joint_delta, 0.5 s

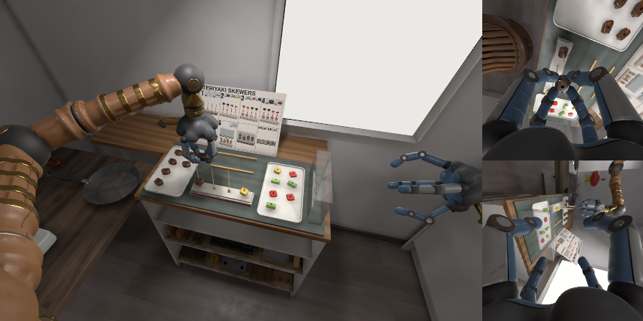R joints 87 50 -67 99 122 -95 -22, 561 -392 260, 12 94 -33, 73 14 67, 112, tips 0 -66 179, 66 0 179, 0 66 178, -66 0 178. L joints 47 82 -82 106 84 -99 -66, 669 216 214, 0 0 -100, 55 83 0, 32, tips 0 26 179, 23 0 179, 0 -26 180, -23 0 179. Torso joints 351. Base. Head 7 45. Camera 117 8 759, 70 9 -71, 12 -99 0

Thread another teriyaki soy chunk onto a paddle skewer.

R500500500501500500500501t500500500i500500500m500500500r500500500 L476502509518508490536486t500491496i488500494m500515493r512498494 B500500500
